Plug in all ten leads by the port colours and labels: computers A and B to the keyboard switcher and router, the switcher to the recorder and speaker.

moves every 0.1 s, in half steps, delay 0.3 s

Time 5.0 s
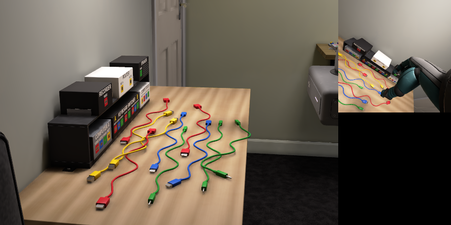C516 R526504561495600492406499534035t513505605i513568606m505537562e623449524

R494560529485540516500t500499500i500499500
R493558527488540517500t499500500i499500500
R495558527488540517500t500502500i500503500
R495556527490538516500
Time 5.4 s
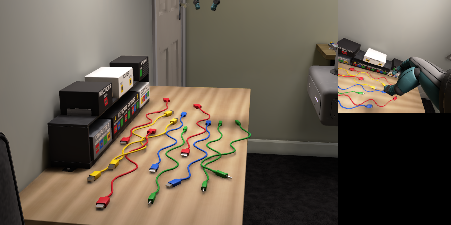C516 R524517566482597482419496559020t513516605i513560605m505536562e620449525

R496546521492530512500i500501500
R498530514495522509500
R498518510499514507500
R500516509498512505500
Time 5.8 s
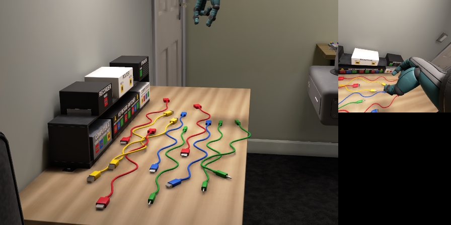C516 R522527571468593481437494578020t513516605i513561605m505536562e615449526

R498516510498512505500
R497516508498512505500e483502497
R497518508498514505500e481502497
R497524512496520506500e480502509
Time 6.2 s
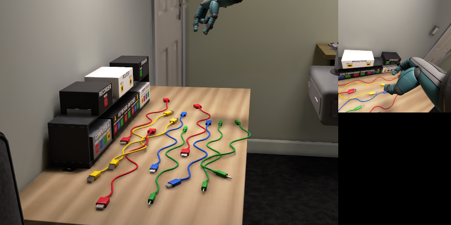C516 R522532573461590483447493584019t513517605i513561605m505536562e612449527

R498532514497524508500e481502526
R497536519496530511500e483504541
R498542521497534512500
R496544521496538515500
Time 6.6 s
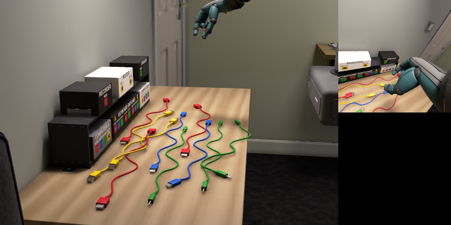C516 R521535575457589484453493588019t513517605i513561605m505536562e609449528

R498548521498542514500
R498546521498544514500
R498546521499544513500
R498542521501542513500
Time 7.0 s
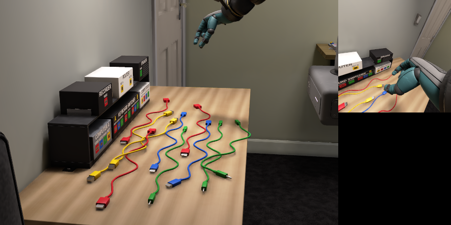C516 R521543579447585493475492596019t513517605i513561605m505536562e605451537

R500540520501544513500
R500538520500544511500
R500536520500544511500
R500534520501544508500
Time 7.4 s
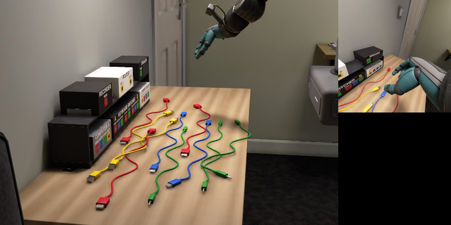C516 R520551583440580508502492600019t513517605i513561605m505536562e598456549

R501530517501544508500
R501528517501544506500e456546529
R503526516501544506500
R503522516500544504500
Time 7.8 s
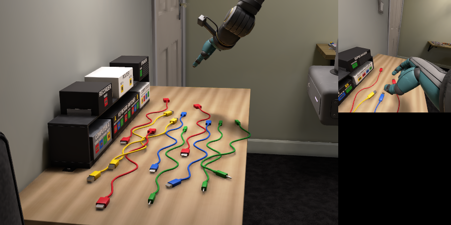C516 R520557587439576525530493595019t513517605i513561605m505536562e589463557

R503520516500546504500
R503520516500546504500
R503522516500544504500
R503522516500544504500
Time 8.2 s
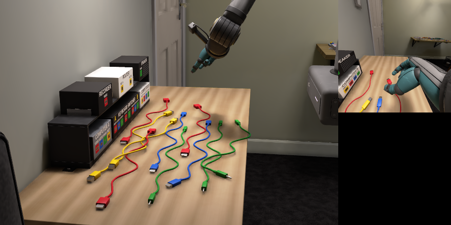C516 R521562591446573541556494583019t513517605i513561605m505536562e582471561

R504522518500544504500
R502524519502546504500
R501526517502544504500
R501530517502544504500
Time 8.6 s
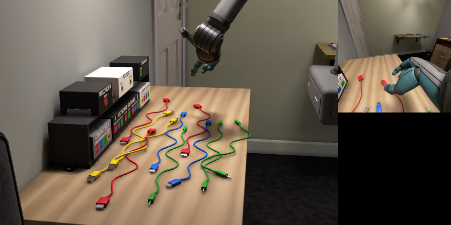C516 R522566593456572554575496566019t513517605i513561605m505536562e575479563

R502536519502544504500e473564508
R504542518502542504500
R502548514502532504500
R501546508502522504500
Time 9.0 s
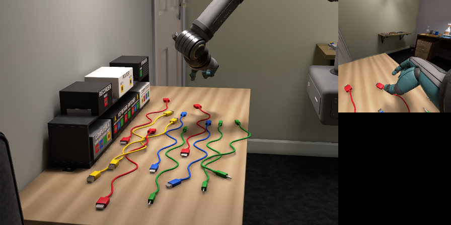C516 R523571597474571566592498539019t513517605i513561605m505536562e569488563

R500536504
R501522502
hold
hold
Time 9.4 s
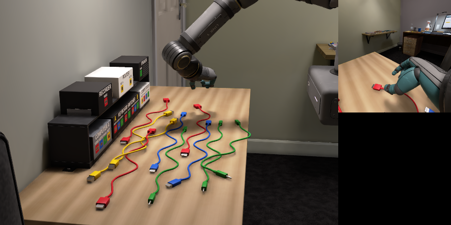C516 R524579600487570571598500518019t513517605i513561605m505536562e565499564

hold
R501506506500498500500t500501500i500499500
R501516513500494500500t500506499i500495499
R503530527500490500500t500503500i500498500
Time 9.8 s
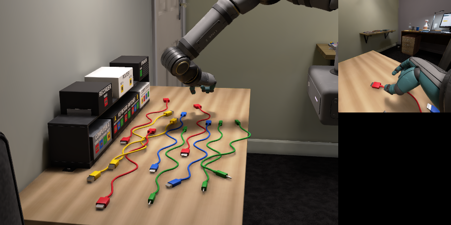C516 R524582600488569571599500516019t513517605i513561605m505536562e564502564

R504542538500484500500t500505499i500495499
R505550546500482500500t501510498i501490498m501500498
R506554543499482498500t500499500i499500500m501500500
R504550533500486500500i499503501m500500501
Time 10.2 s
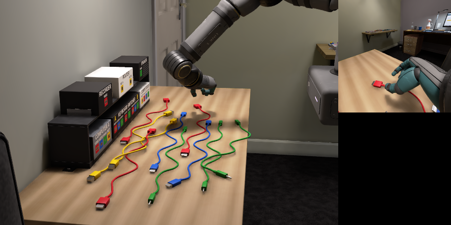C516 R524586603485569571598500520014t513521604i513559605m505536562e564503564

R502544519
R501530508
R501520502t500497500i500503500
Rt499496500i500504500
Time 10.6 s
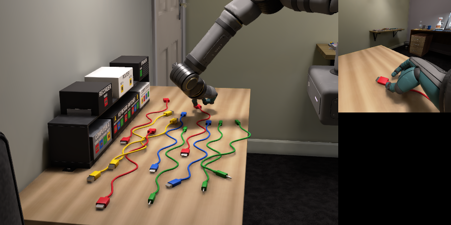C516 R525594610479570569596499530011t513523604i513556605m506536562e565508566

R498510505i499505500
R496510511t498496501i499506501
R494508516t497495501i498506501
R495506518i498506501
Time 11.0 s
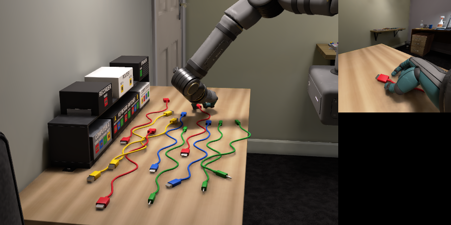C516 R525598611478569569595500531015t515520604i514558605m505536563e564511566

R494504516i498506500
Rt496497500i498506500
R499506507
R500510504
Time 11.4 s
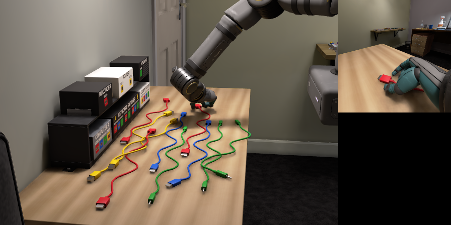C516 R524597613478569569595500531019t514517605i513560605m505536563e564512566

R499514503i499504501
R499514503t498503499i500499500m500500499
Rt500508499i501494500m500500498
Rt500513497i501489498m500500497
Rt500514497i501487497
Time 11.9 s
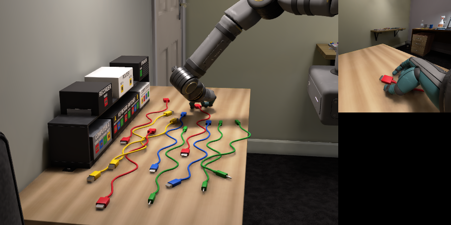C516 R524597614478569569595500531020t514516605i513562605m505536563e564512566

Rt499508498i500490498m500500497
Rt498502500i499496499
R497508499t497493502i498505501m500500497
R497504499t498493502
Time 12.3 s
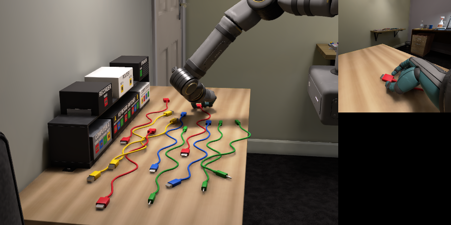C516 R524598614478569569595499530011t515524603i514558605m505537560e564513566

R497500499m500500501
R500498500t498493501m500500503
R500496500
R500496500m500500503
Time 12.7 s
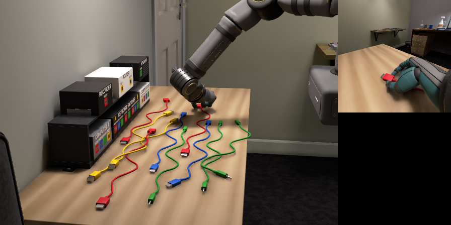C516 R524598614478569569595499531009t515525603i514557604m505537557e564512566

hold
hold
Rt499499500m500500502
hold
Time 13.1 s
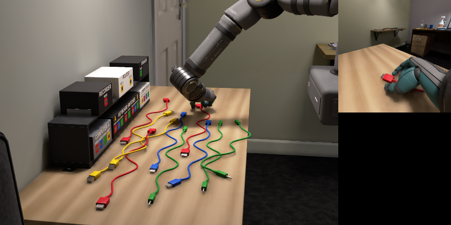C516 R524597614478569569595500531017t514519604i513561605m505536560e565511566

hold
R503500501500508500500t500499500
R505500502498514501500
R505500502498514501500
R503502501
R501504502
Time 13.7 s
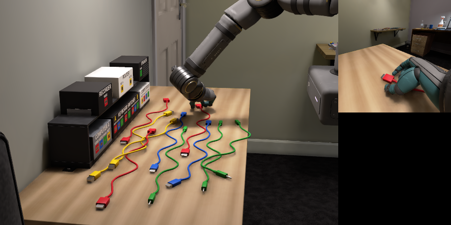C516 R524597614479569569595500530018t513518604i513561605m505536562e564512566

R500506500
hold
hold
R500502500t499502500i500499500
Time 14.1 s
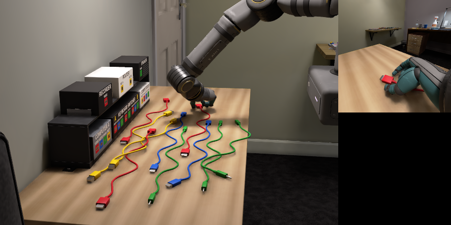C516 R525597614483570570597500524019t513517604i513561605m505536562e564513566

R500500500t499505500i500497500
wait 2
Rt499504500i500497500
Rt499504500
Rt499504500i500497500
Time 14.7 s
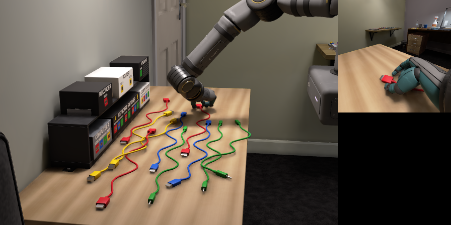C516 R525597614483570570597500524016t514519604i513560605m505536563e564513566

Rt499504500i500497500
Rt499504500
Rt499505500i500497501
Rt499503499i500499500
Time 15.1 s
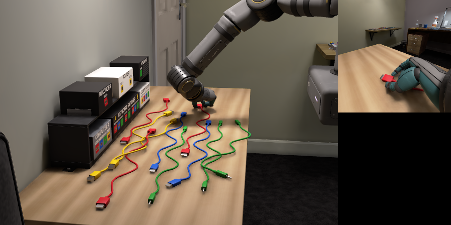C516 R525597614483570570597500524010t514524605i513556605m505536563e564513566

Rt500509497i501492498m500500498
Rt501515495i502486495m500500497
Rt501515495i502485495
Rt500508497i501491497m500500497
Rt499506498i500494498m500500497
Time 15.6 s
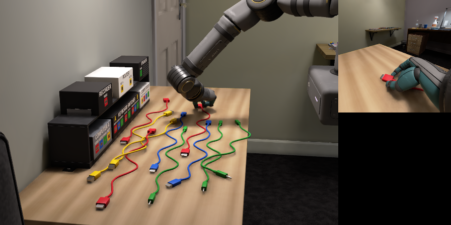C516 R525597614483570570597500524006t514527604i513555605m505536562e564513566

R498496501
R500488500m500500497
R501474502t500506498
R502454505
R508446527m500500498
R521454561
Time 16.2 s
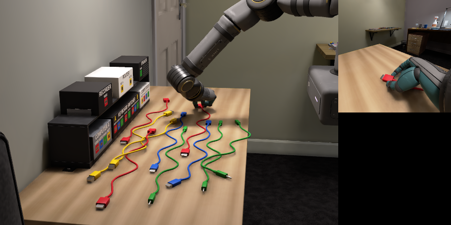C516 R525597614483570570597500524006t513527604i513555605m505536557e564513566

R534470594
R539486616t501506499m500501499
R542496622
R543504623t501507498i501493498m500501499
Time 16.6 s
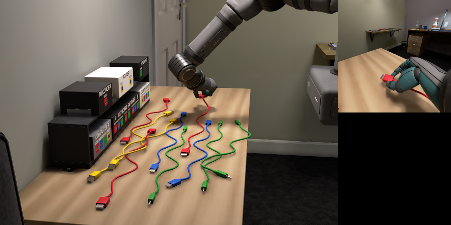C516 R526589617482570569597501524006t513527604i513555605m505536555e567506568

R537516606502500499500t501509498i501492498
R527534578t501511497i501490497
R515546544t501513496i502488496
R506546519500500500500t501514495i502486495
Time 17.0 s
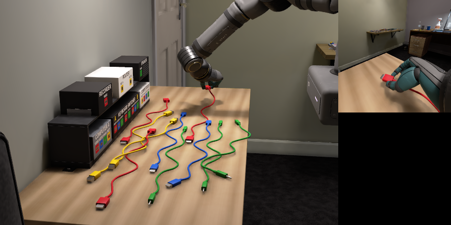C516 R534587640483570569597500524007t513526604i513554605m505537553e572508574

R502534505t501512496i502488496
R500522500t501506498i501494498
R499512498i501494499
R499506498
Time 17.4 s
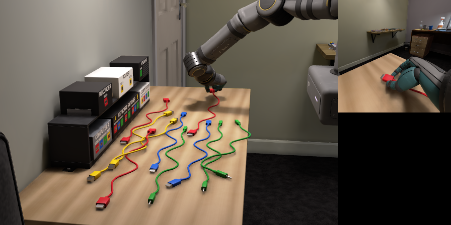C516 R537594651483570570597500523006t513527604i513554605m505538553e573518575

Ri501494499
hold
hold
Rt500503499i500497499
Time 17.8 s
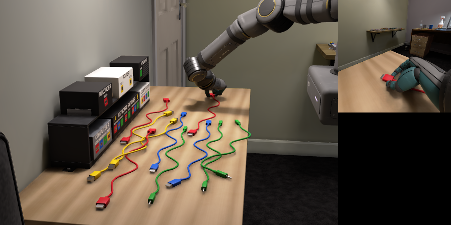C516 R537597651483570570597500523007t514527604i513555605m505538553e573522574

Rt500499500i500499500
Ri500501500
Rt500499500i500502500
Rt500498500i500503500
Rt500497500i500504500
